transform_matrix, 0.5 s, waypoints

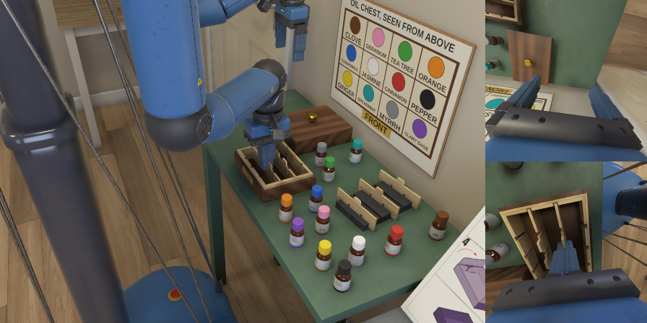R 327 -12 45, 0 0 -100, -100 0 0, 3. L 505 231 210, 0 0 -100, 0 100 0, 94. Base. Camera -34 -762 657, 30 75 -59, 92 -38 -1
right matrix: 0.005 -1.000 0.004 0.327 -1.000 -0.005 0.002 -0.012 -0.002 -0.004 -1.000 0.045; gripper: 0.003
left matrix: -1.000 0.000 0.000 0.505 0.000 1.000 0.000 0.231 0.000 0.000 -1.000 0.210; gripper: 0.094
base: 0.000 0.000 0.000

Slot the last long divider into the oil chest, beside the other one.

right matrix: 0.003 -1.000 0.003 0.327 -1.000 -0.003 0.004 -0.013 -0.004 -0.003 -1.000 0.043; gripper: 0.014
